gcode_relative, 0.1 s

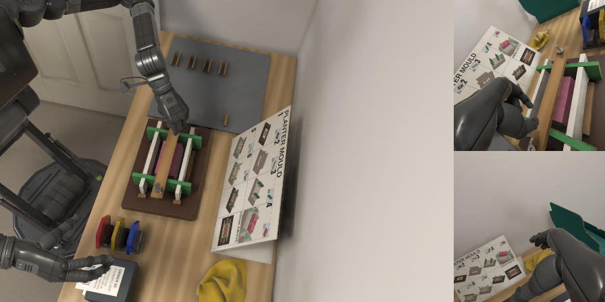R 533 -196 384, 30 82 -48, 94 -33 3, 96, tips 15 -12 123, 21 106 124, 4 106 125, -13 107 122, -28 104 102. L 453 232 162, 8 0 -100, -89 46 -7, 8, tips 15 -31 124, 15 -65 125, 6 -43 74, -10 -40 66, -21 -39 59. Base. Camera 807 -282 1151, -15 47 -87, 88 46 10

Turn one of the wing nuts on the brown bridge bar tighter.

T2 G91 G1 X5.5 Y-17.5 Z0.5 A-0.6 B-0.5 C3.4 S11.1
